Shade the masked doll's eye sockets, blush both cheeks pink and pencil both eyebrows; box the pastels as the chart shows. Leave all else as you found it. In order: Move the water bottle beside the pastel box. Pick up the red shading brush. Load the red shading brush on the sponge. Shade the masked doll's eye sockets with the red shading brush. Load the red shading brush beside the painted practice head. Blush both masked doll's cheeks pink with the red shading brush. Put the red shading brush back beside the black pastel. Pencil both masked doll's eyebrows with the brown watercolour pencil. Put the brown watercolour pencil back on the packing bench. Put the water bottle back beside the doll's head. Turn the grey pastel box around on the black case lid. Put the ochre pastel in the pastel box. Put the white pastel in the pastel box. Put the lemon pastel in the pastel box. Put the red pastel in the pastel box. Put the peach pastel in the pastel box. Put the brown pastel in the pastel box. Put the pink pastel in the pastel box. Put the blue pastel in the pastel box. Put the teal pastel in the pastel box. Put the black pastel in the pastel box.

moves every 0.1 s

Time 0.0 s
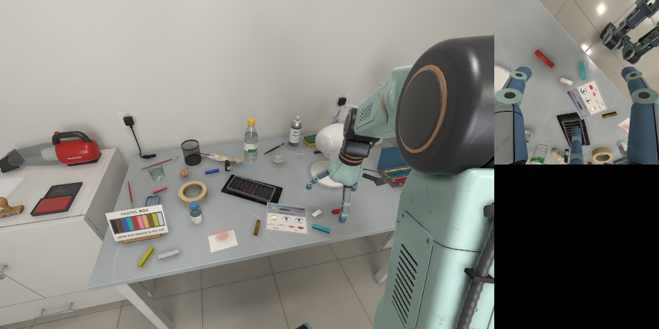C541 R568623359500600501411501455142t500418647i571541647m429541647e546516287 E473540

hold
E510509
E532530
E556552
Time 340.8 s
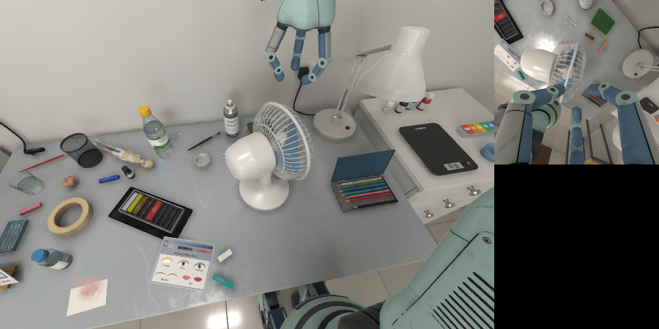C556 R523559348500600500595500530041t500471646i525515647m475514646e546507265 E490556

hold
hold
R500506509
R500512519
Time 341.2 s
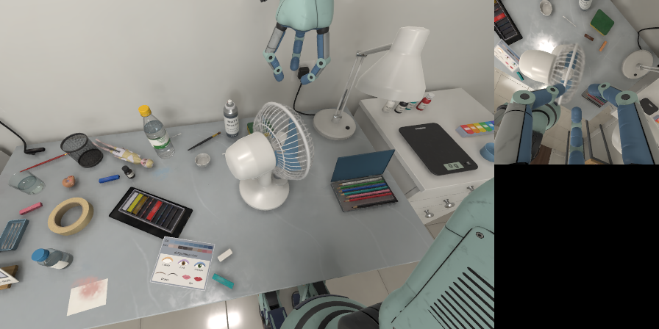C556 R523560351500600500595500530041t500471646i525515647m475514646e545508267 E490556

R499519531
R499524538
R500529544
R501532546
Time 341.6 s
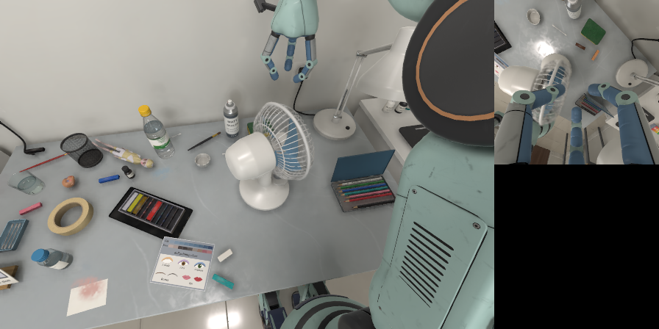C556 R523571368500600499595500530041t500471646i525515647m475514646e542514282 E490556

R502535543
R505539539
R508544533
R511548527
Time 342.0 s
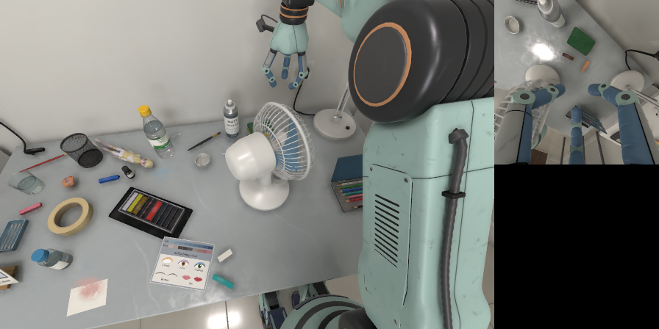C556 R526589384500600499595500530041t500471646i525515647m475514646e541526297 E490556

R513549523
R513550522
R513551520501501500500
R514551514
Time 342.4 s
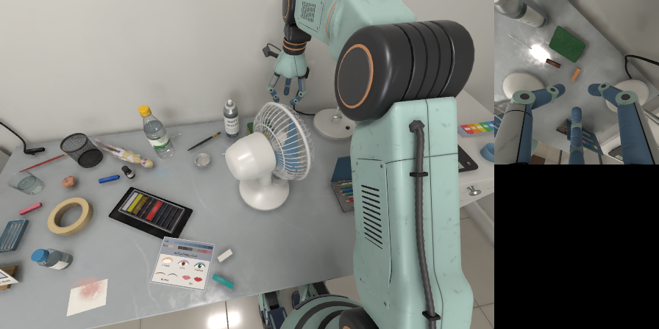C556 R532611393500600499596500529041t500471646i525515647m475514646e542535307 E490556

R515552501
R516548488
R515543479
R512535477
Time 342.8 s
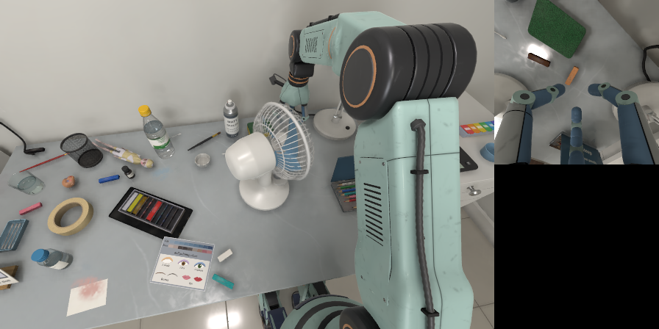C556 R538631387500600500596500529041t500471646i525515647m475514646e544536308 E490556

R509524482
R506515488
R503508494
hold
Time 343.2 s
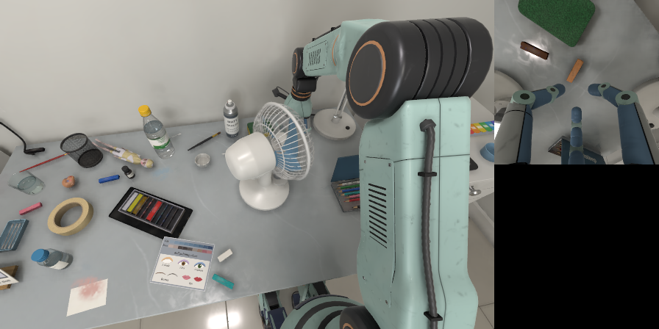C556 R540637383500600500596500529041t500471646i525515647m475514646e545534307 E490556

hold
hold
hold
R497511502500500501500
R495522503499499502500
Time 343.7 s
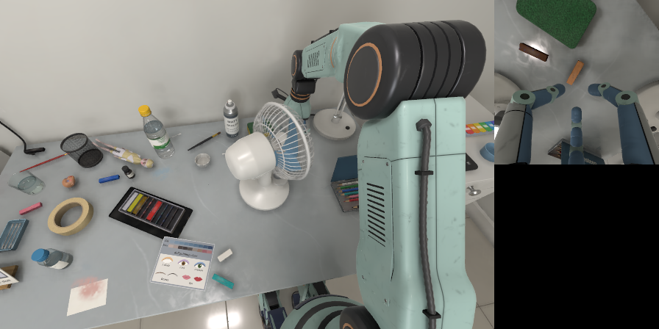C556 R539640384499600500596501529041t500471646i525515647m475514646e545535308 E490556

R495528504499499503500
R496529503500499503500
R498524501
R498519500
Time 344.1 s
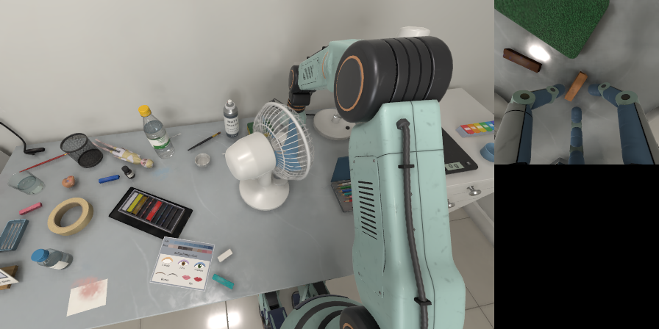C556 R538651385497600499595504531041t500471646i525515647m475514646e545541312 E490556

R499510500
hold
hold
Rt500511500i490494500m510495500
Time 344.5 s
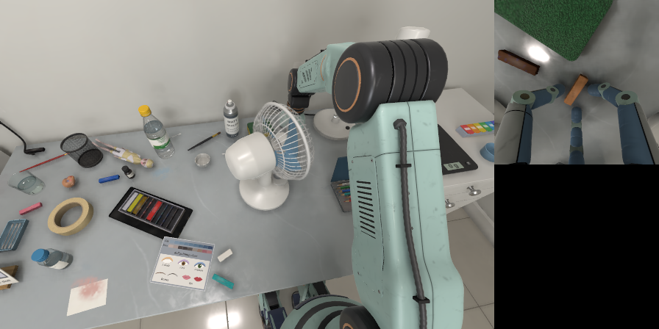C556 R538653385497600500595503531040t500472646i524514646m476514646e545542313 E490556

hold
R500502500499500500500t500503500i498498500m502499500
Rt500504499i495496498m505497498
Rt500507497i492495496m509495496
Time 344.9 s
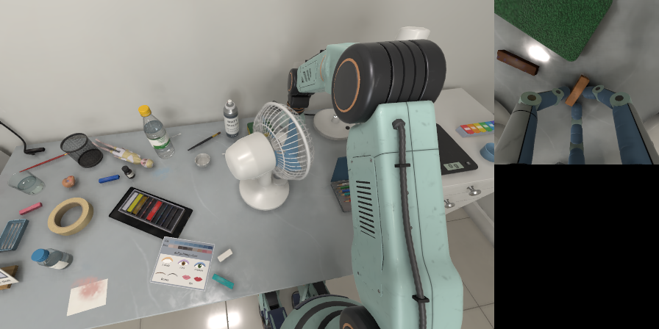C556 R538653385497600499595503531021t500481646i516509645m484510645e545542313 E490556

Ri492495497
Rm505496498
Ri498497499m501497499
Rt500506498
